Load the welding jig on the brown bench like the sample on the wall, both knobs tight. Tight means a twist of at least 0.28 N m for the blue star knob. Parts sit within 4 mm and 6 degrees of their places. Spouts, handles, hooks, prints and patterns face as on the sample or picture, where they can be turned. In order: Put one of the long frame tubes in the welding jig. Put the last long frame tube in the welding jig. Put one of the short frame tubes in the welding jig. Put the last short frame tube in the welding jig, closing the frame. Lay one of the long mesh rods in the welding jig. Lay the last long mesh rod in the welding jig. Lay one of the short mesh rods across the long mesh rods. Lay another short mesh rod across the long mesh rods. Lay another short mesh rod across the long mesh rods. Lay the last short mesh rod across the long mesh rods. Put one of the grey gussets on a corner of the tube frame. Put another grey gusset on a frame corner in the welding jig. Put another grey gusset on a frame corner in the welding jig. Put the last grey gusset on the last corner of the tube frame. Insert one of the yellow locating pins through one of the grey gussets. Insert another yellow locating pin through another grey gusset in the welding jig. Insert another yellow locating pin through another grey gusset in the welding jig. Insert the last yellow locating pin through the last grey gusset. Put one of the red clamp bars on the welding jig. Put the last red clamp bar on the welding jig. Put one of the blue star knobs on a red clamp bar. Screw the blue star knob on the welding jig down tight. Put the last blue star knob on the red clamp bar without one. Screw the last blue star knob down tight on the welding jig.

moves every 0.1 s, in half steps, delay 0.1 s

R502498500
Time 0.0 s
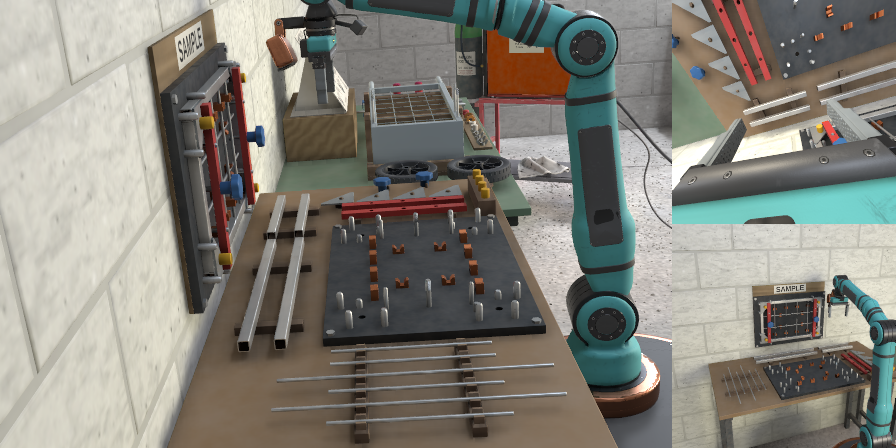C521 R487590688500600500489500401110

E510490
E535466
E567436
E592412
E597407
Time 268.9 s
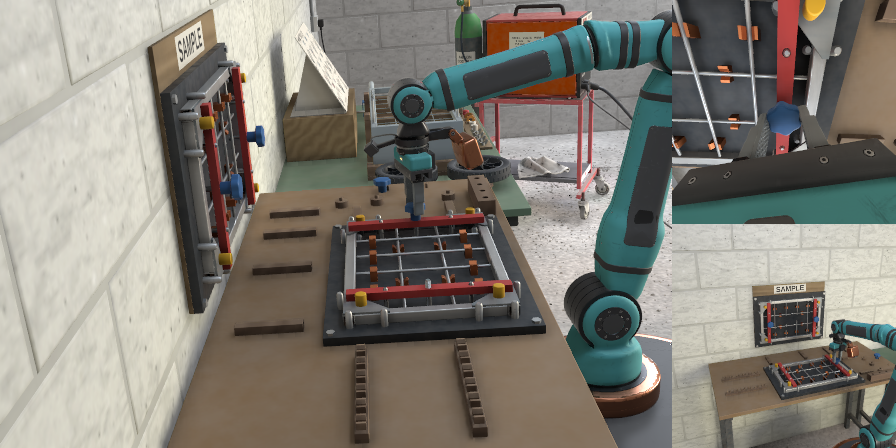C521 R530650665500600500475500597039

R502498501500504500514
hold
hold
hold
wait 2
R500498500500460500500
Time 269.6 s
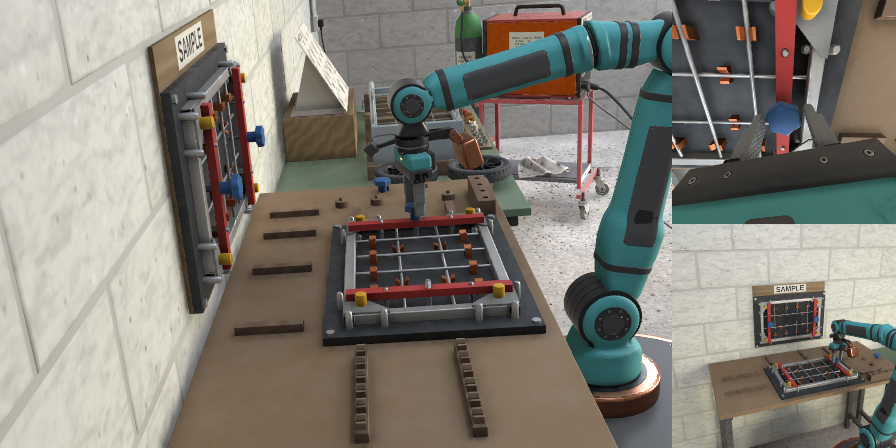C521 R530650665500600500476500597053

R500498500500422500500
R500498500500390500500
R501498498500380500500
R501498498502378501500
R501498499501384501500
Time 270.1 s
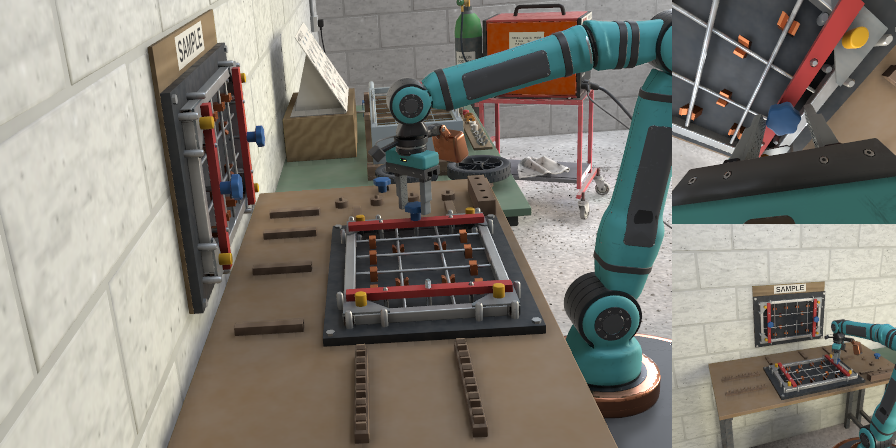C521 R529650665500600500426500567053

R503498500501416502500
R503498501
hold
hold
R502498499500500500500
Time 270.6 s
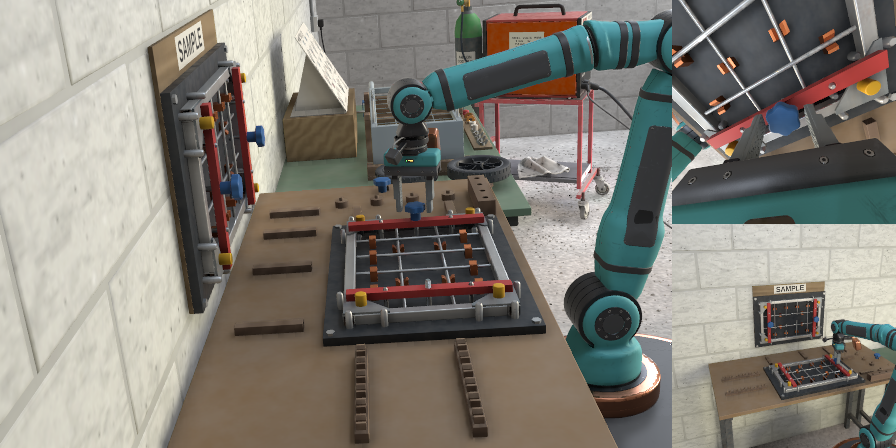C521 R530650665500600500404500528053

hold
hold
R502498499500500500460
R502498499500500500460
R500498500500500500460
R500498500500500500490
R500498500500500500490
R500498500500500500490
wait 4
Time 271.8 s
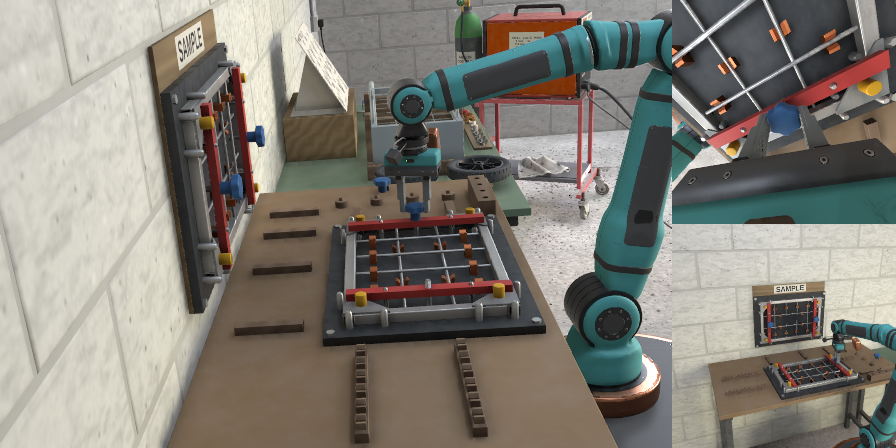C521 R530650665500600500404500528039

hold
R500498500499538502500
R500498500499568502500
R501498502501570502500
R501498502501544502500
hold
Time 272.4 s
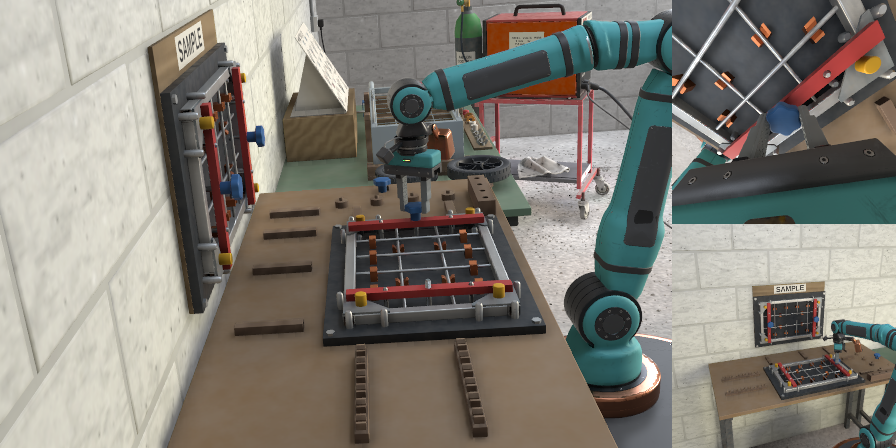C521 R530650665500600500415500553040

R500498500
hold
hold
R500498500500506500520
hold
hold
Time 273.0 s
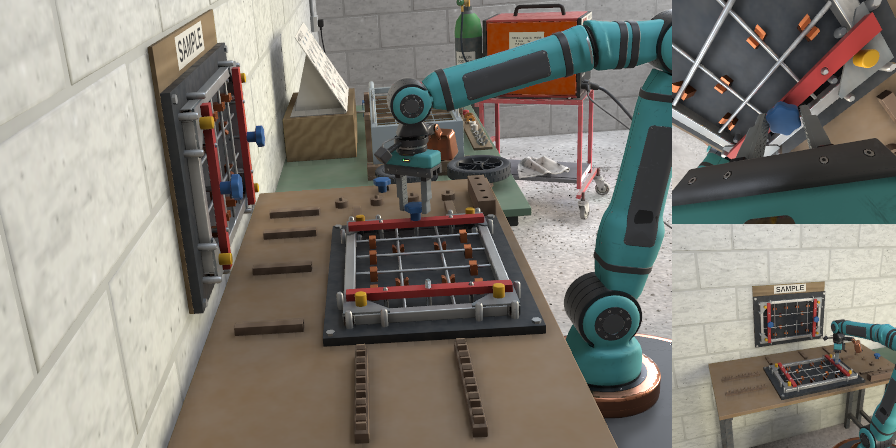C521 R530650665500600500417500556054

hold
hold
hold
R502498499500454503500
R502498499501406502500
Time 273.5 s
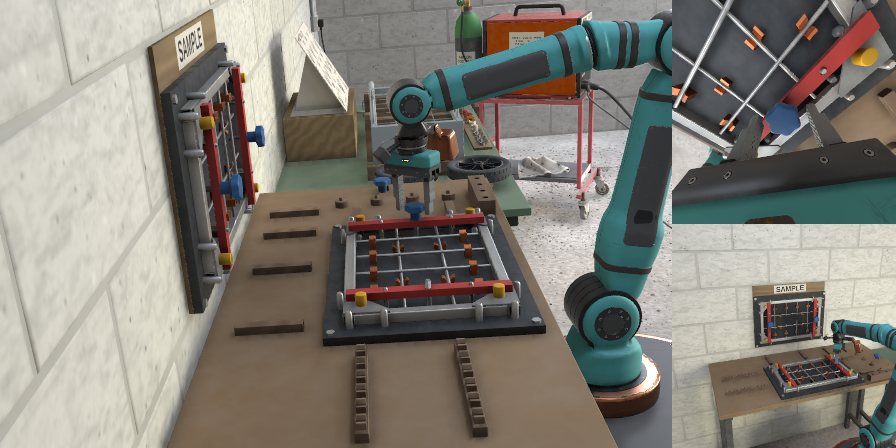C521 R529650665500600500418500558059

R503498501500368500500
R503498501500356500500
R502498502500354500500
R502498500500354500500
R502498500500354500500
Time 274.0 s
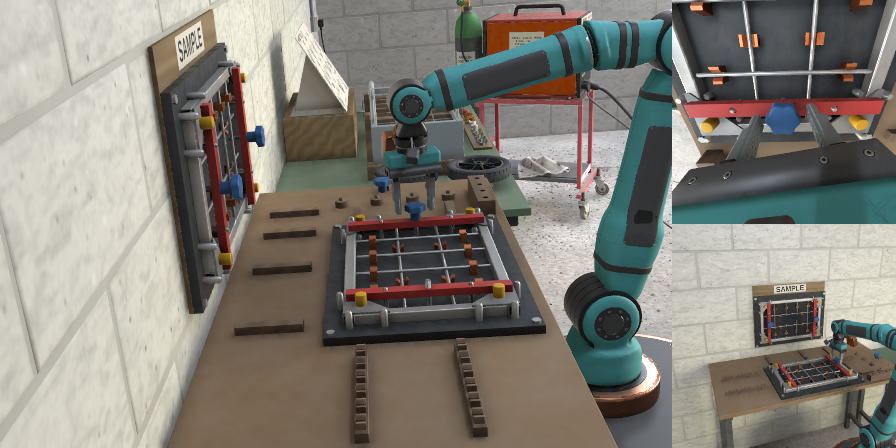C521 R530650665500600500404500471059

R501498498500354500500
R502498501499354502500
R503498500499354501500
R503498501498354501500
R502496499500362500500
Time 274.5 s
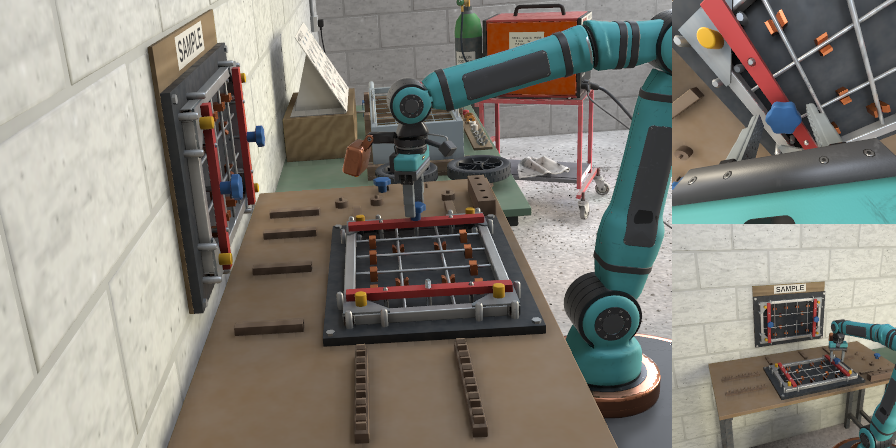C521 R530650665500600500477500403059

R502486500500400500500
R502470500
R501448506500478502500
R499436516499490502500
R495444540500480500500
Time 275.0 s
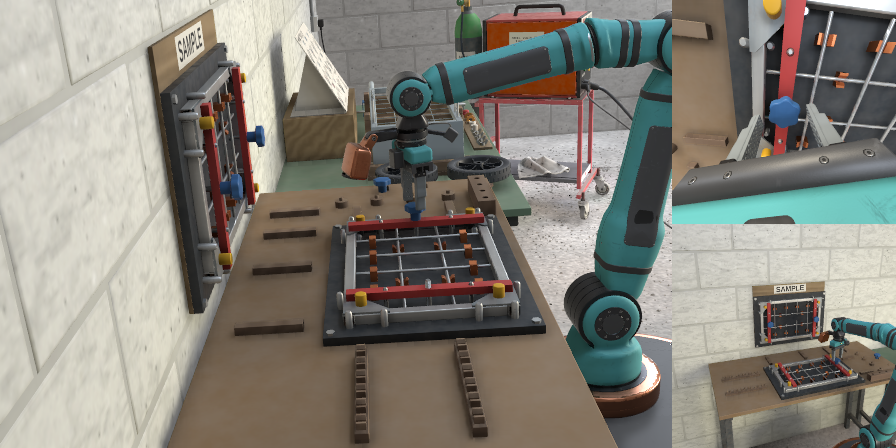C521 R529645665500600500532500405059

R492464567500470500500
R488484589501460498500
R486492598500454500500
R487496603500452500500
R486498603500452500500
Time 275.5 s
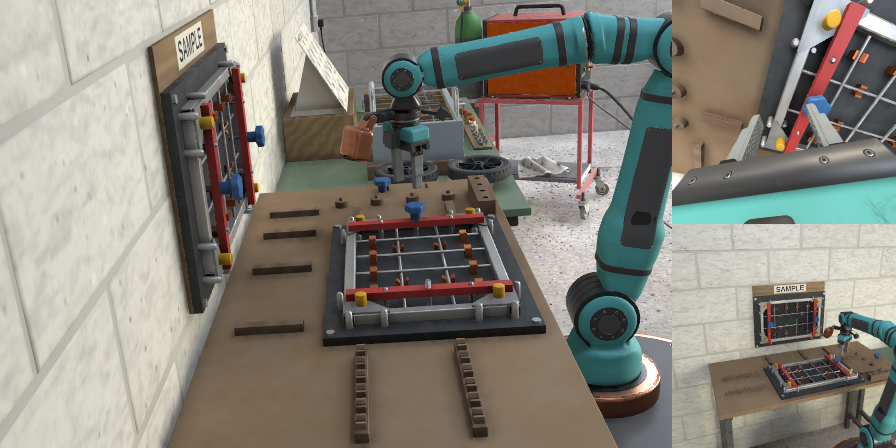C521 R527639680500600500554500416059

R486500605502452501500
R485498603503452500500
R486498604503450500500
R485498603501452499500
R485500604500452500500
